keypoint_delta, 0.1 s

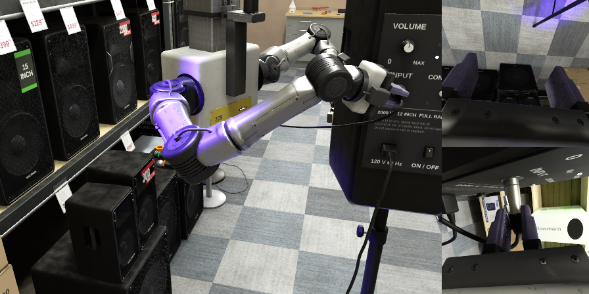R 365 275 842, 91 31 28, 34 -94 -5, 17. L 460 657 1512, 3 100 -6, -33 -5 -94, 94. Base. Camera 1806, 0 42 91, 100 0 0

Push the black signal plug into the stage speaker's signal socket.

R502499505506484499494516501 L500500500 B500500500
